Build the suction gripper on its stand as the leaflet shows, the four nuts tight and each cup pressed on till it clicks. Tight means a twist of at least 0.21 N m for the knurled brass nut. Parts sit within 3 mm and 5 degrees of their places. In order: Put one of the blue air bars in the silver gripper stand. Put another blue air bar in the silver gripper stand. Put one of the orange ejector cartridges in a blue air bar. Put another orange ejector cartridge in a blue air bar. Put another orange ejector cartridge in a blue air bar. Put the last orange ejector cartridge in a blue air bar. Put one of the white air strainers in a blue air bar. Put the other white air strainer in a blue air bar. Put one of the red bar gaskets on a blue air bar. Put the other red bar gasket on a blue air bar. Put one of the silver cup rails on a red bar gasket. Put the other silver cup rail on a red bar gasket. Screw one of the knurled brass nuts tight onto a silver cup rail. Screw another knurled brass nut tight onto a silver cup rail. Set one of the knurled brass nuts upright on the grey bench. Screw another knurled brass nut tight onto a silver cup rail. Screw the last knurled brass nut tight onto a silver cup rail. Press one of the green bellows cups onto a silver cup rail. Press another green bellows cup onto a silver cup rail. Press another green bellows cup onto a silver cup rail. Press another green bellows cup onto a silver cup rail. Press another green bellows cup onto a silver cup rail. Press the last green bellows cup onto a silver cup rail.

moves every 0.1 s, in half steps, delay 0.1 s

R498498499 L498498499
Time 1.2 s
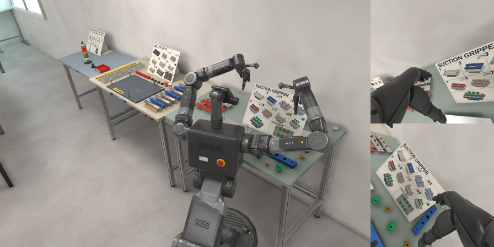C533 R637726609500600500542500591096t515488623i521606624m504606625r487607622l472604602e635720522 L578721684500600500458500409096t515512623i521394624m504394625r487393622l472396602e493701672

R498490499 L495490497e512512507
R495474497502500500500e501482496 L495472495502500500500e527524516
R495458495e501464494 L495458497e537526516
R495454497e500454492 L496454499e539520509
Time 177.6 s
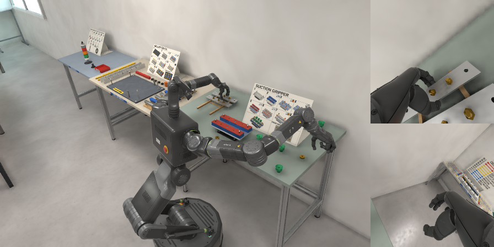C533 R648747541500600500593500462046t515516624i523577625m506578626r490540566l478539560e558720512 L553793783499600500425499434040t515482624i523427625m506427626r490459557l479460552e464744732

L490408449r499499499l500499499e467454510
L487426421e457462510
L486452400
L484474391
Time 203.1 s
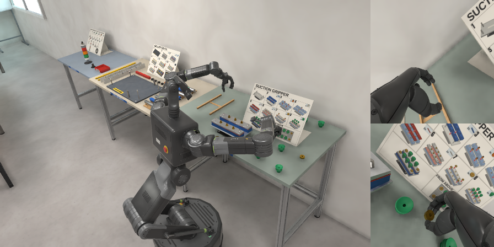C533 R610791630500600500562500578021t515527624i524564626m506562625r490540562l479539557e572729536 L554755738500600500420500440053t515487624i523419625m507419625r490460566l479461559e457724733

R479390517500496500500r500500497l500500498e494456508
R463402534500496500500l500500498e497458521
R441430553500494500500e501462537
R426460567498494500500r499501498l500501498e503466549
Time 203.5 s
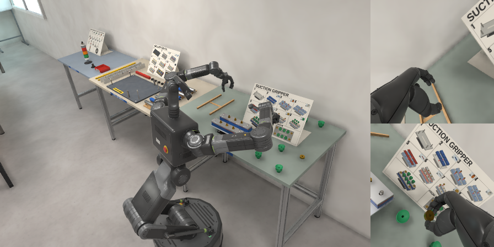C533 R605770635500600500560499580020t515527624i524564626m507561625r491540559l479539554e571721537 L554754738500600500420500440053t515487624i523419625m507419625r490460566l479461559e457724733

R417484575498494500500e507476562
R416494578500494500500e506480567
R413502576500494500500t501510497r500501499l500501499e503480571
R414498578502494500500e500480576
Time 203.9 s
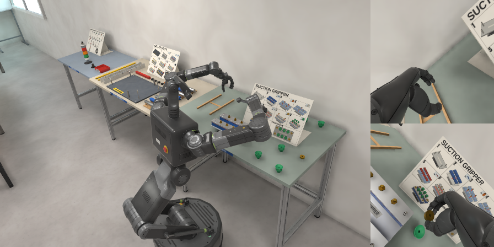C533 R588767650500600499556501583020t515527624i524564626m507561625r490541557l478541552e572715549 L554755739500600500420500440053t515487624i523419625m507419625r490460566l479461559e457724733

R413500576502494500500e497484581
R415500576500494500500m499496499r500501499l500501499e493486582
R415500576500494500500e487486585
R415500576500494500500e482486589
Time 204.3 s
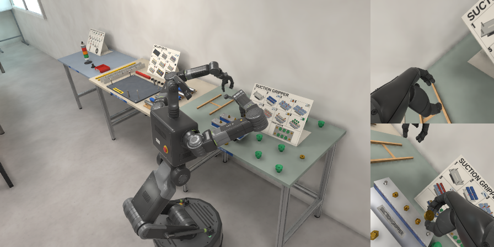C533 R570767667500600499553500585020t516527624i524564626m506561625r490542556l478542551e571711565 L554755739500600500420500440053t515487624i523419625m507419625r490460566l479461559e457724733

R415498576502494500500e477490592
R415500576502494500500e472494591
R420502570e471498583
R425502565500496502500e467498578
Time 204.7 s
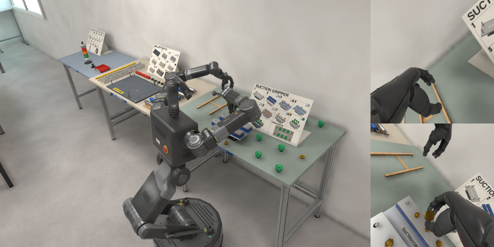C533 R553768683500600500549500587020t516527624i524564626m506561625r490542556l478542551e566709584 L554755739500600500420500440053t515487624i523419625m507419625r490460566l479461559e457724733

R442508551
R457512535
R479514515502500500500
R493512504
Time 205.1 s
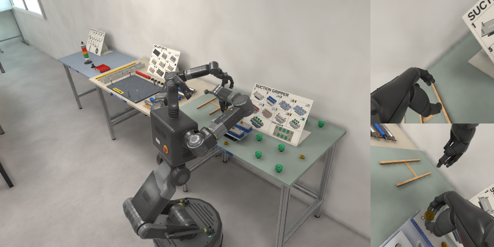C533 R542770693500600499548501588020t516527624i524564626m506561625r490542556l478542551e560709598 L554755739500600500420500440053t515487624i523419625m507419625r490460566l479461559e457724733

R500508498
R499504496
R499502496
hold
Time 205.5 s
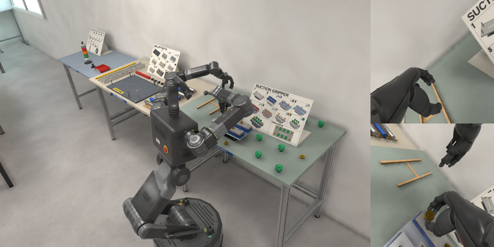C533 R541772693500600500548500588020t516527624i524564626m506561625r490542556l478542551e560710599 L554755739500600500420500440053t515487624i523419625m507419625r490460566l479461559e457724733

hold
Rt500509498r500501500
hold
hold
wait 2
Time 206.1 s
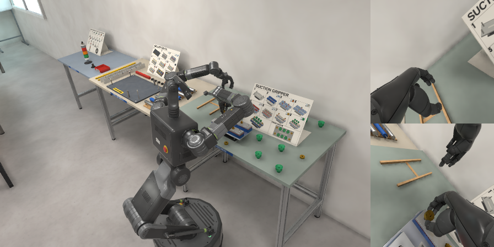C533 R541773693500600500548500588020t515527624i524564626m506561625r490543556l478542551e560711599 L554755739500600500420500440053t515487624i523419625m507419625r490460566l479461559e457724733

hold
R501496496
hold
R499498496
hold
R499498496
R501498494
R502500491502500501500
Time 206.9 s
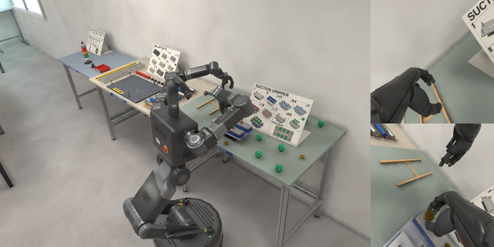C533 R542773693500600500548500588020t515527624i524564626m506561625r490543556l478542551e560711598 L554755739500600500420500440053t515487624i523419625m507419625r490460566l479461559e457724733

R502500493
R501502496
R499506496
R499508496
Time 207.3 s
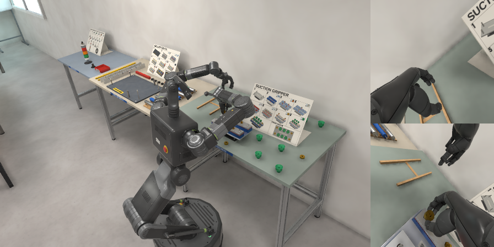C533 R542773692499600501548500588020t515527624i524564626m506561625r490543556l478542551e561711597 L554755739500600500420500440053t515487624i523419625m507419625r490460566l479461559e457724733

R500510498
R499498496
R499496496
hold
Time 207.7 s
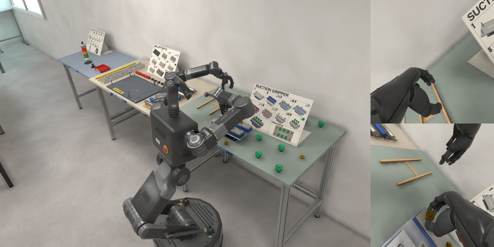C533 R542774692499600501548499588020t515527624i524564626m506561625r490543556l478542551e561712597 L554755739500600500420500440053t515487624i523419625m507419625r490460566l479461559e457724733

hold
hold
hold
R500496498
R500492498
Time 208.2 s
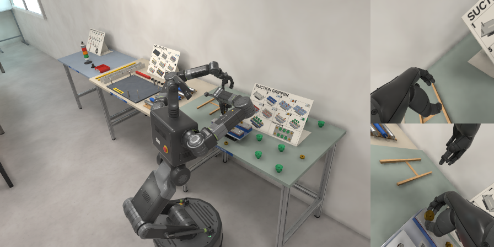C533 R542774692499600501548500588020t515527624i524564626m506561625r490543556l478542551e561712597 L554755739500600500420500440053t515487624i523419625m507419625r490460566l479461559e457724733

R498490499498500499500
R498492499
hold
hold
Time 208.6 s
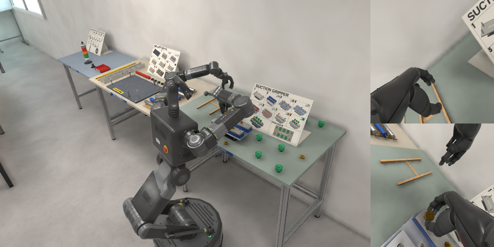C533 R542773692500600500548500588020t515527624i524564626m506561625r490543556l478542551e561711598 L554755739500600500420500440053t515487624i523419625m507419625r490460566l479461559e457724733

R501500498
R501504498
R499508496t499510498i499494498m501496498
R499510496
R499510496
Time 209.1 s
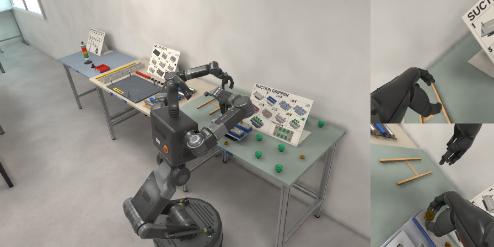C533 R542774692500600500548500588020t515527624i524564626m506561625r490543556l478542551e561712598 L554755739500600500420500440053t515487624i523419625m507419625r490460566l479461559e457724733

R499496496
hold
hold
hold
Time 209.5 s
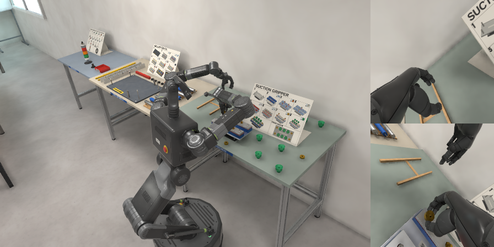C533 R542774692500600500548500588020t514526624i524563625m507561625r490543556l478542551e561712598 L554755739500600500420500440053t515487624i523419625m507419625r490460566l479461559e457724733

hold
Rt502510498
R500494498499500502500
R500490498497500505500
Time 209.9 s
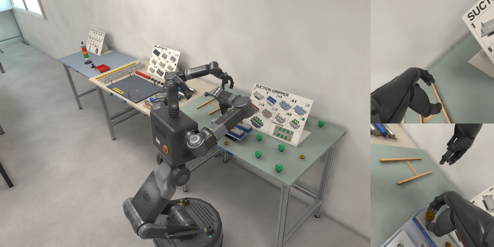C533 R542774692500600499548501588020t514526624i524563625m507561625r490543556l478542551e561712598 L554755739500600500420500440053t515487624i523419625m507419625r490460566l479461559e457724733

R498488500497500505500
hold
R500498498
hold
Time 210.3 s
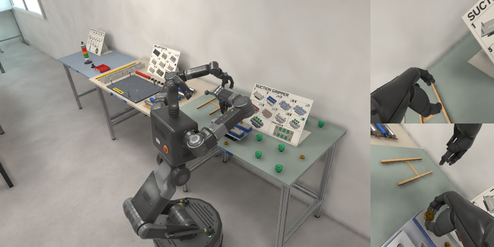C533 R542773693497600498548503588020t515526624i524563625m507561625r490543556l478542551e561712598 L554755739500600500420500440053t515487624i523419625m507419625r490460566l479461559e457724733

R501502496
R499504496
R499508496
R500510498
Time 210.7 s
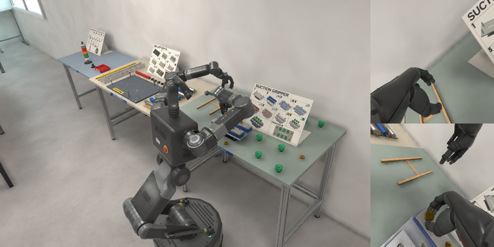C533 R542774692497600498548503588020t515526624i524563625m507561625r490543556l478542551e561712598 L554755739500600500420500440053t515487624i523419625m507419625r490460566l479461559e457724733

R500498498
Rm499498500
hold
hold
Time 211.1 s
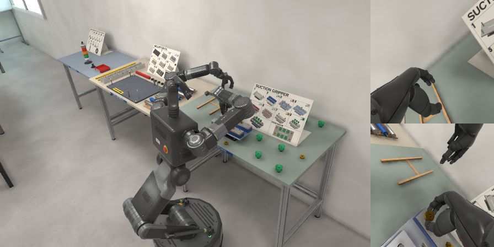C533 R542774693497600498548503588020t515526624i524563625m506561625r490543556l478542551e561713599 L554755739500600500420500440053t515487624i523419625m507419625r490460566l479461559e457724733

R499498496
hold
hold
R500496498
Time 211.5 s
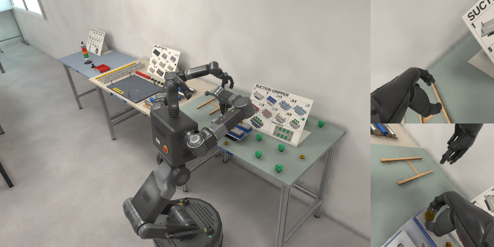C533 R542774693497600498548503588020t515527624i524563625m506561625r490543556l478542551e561713598 L554755739500600500420500440053t515487624i523419625m507419625r490460566l479461559e457724733

R500490500498500499500
R502488500
R500492498
hold
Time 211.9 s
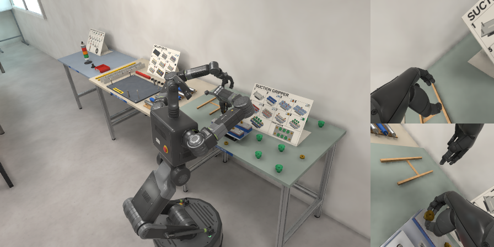C533 R542773693498600496548504588020t515527624i524563625m506561625r490543556l478542551e561712599 L554755739500600500420500440053t515487624i523419625m507419625r490460566l479461559e457724733

hold
R501502498
R500506498
R500510498
R497510497
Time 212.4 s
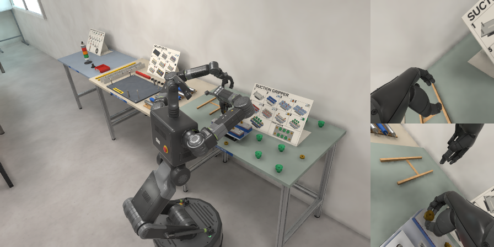C533 R542774693498600497548504588020t515527624i524563625m506561625r490543556l478542551e561713599 L554755739500600500420500440053t515487624i523419625m507419625r490460566l479461559e457724733

R499510496
R499508496
R499506496
Rm500496498
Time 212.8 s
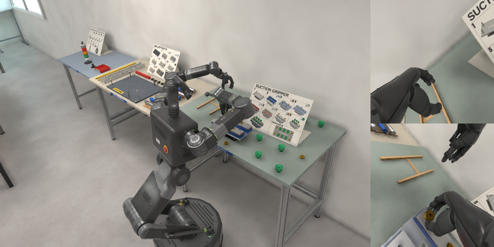C533 R542776693498600497548504588020t515527624i524564625m506561625r490543556l478542551e561714599 L554755739500600500420500440053t515487624i523419625m507419625r490460566l479461559e457724733

R499498496
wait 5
R492496502503500497500t501508498i499495499m500497499
R490494509507498496500t500503500i500498500m500499500
R491494521505498497500t501500500i500501500m500501500
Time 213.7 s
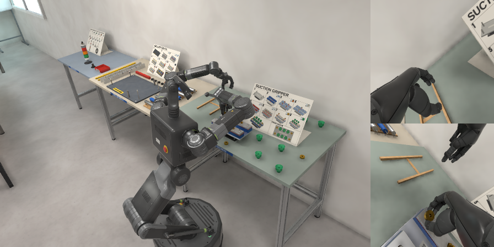C533 R542776693498600497548503588020t515527624i524563625m506561625r490543556l478542551e561714599 L554755739500600500420500440053t515487624i523419625m507419625r490460566l479461559e457724733

R498496533t501500500i500503500
R503498536t503502499i500504500m500502500
R509498531t502505499i500504500m500503500
R518498522t500506499i500506500m500507500r500500501l500500501
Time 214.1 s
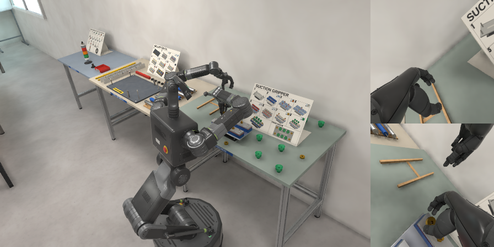C533 R541776698500600499547501588034t515515625i523565625m506562625r490543556l478542551e559715603 L554754739500600500420500440053t515487624i523419625m507419625r490460566l479461559e457724733

R526498514i500507500m500510500r500500503l501498503
R530498503t495507498r500499504l501497504
R531498493t492507498r500498507l500499503
R526498481t489507498r500499504l500499502
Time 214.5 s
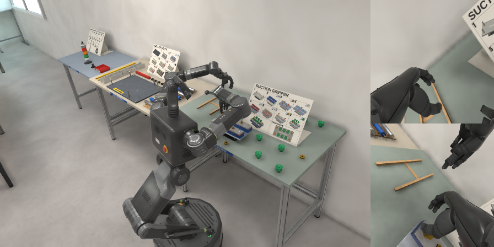C533 R544776702499600499547501588041t524516625i523572625m506571625r490542559l479540554e558717605 L554755739500600500420500440053t515487624i523419625m507419625r490460566l479461559e457724733

R525496474501500498500t488507499r499500503l500500502
R519496469t482506499r500500502
R515498468t479503500r500500502l500500502e509488479
R507498470t476500500
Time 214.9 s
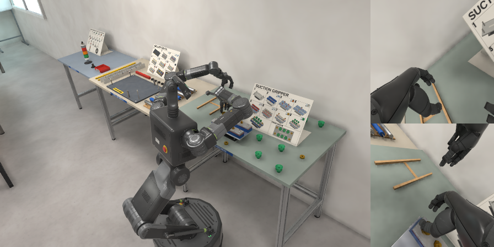C533 R544776699499600500548500588034t531524623i523573625m506573625r490541563l478540556e561717602 L554755739500600500420500440053t515487624i523419625m507419625r490460566l479461559e457724733

R504498472t473495500r500499501l500500502
R500498482t471492500r500499501
R501498494t473493500
R496498511t479502497r500500501l501500501
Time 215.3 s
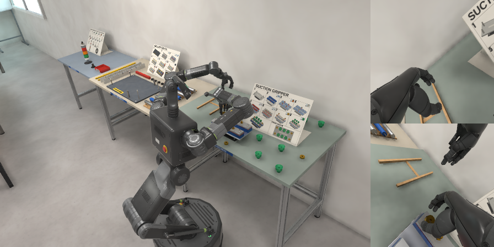C533 R543776695500600500548501588040t517517624i523573625m506573625r490540565l478540558e561715600 L554755739500600500420500440053t515487624i523419625m507419625r490460566l479461559e458724733

R489498521t497501500
R491498523t508502501
R499496521t513505502
R509496519t518510502
